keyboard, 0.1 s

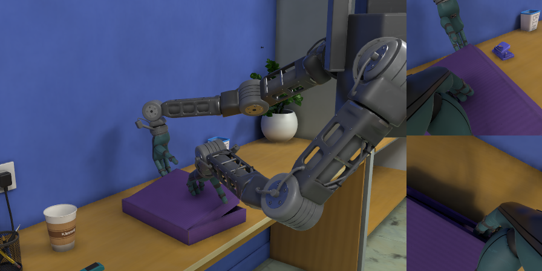R -116 513 1571, 53 64 -56, -31 76 57, 96, tips 15 -12 123, 21 99 126, 4 107 125, -12 107 121. L 24 523 1368, 30 91 28, 63 3 -78, 96, tips 15 12 123, 21 -106 124, 4 -106 126, -13 -107 121. Base. Camera 1374, 0 24 97, 100 1 0

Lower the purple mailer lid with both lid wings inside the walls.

R> a2 r7 w4 q1 j1 x4 thumb 0 1 0 index 0 1 0 middle 0 -1 0 ring 0 -4 0
